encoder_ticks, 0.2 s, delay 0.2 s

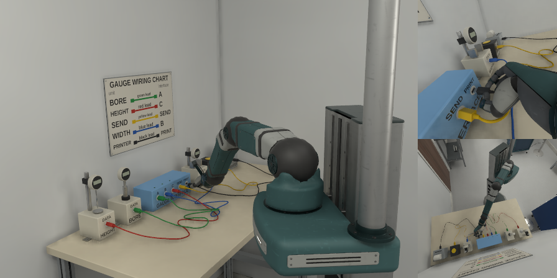R joints 74 82 53 -18 71, 328 -781 39, 72 -43 -54, -54 -84 -5, 4, tips 15 33 106, 19 59 110, 6 46 63. Torso joints 699. Base. Camera 268 923 626, -1 -98 -22, -100 2 -3
2886,2984,2653,1843,2861,4,15,33,106,19,59,110,6,46,63,699,0,0,2048

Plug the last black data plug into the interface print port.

2890,2969,2685,1825,2858,0,20,55,93,23,37,94,6,45,62,699,0,0,2049
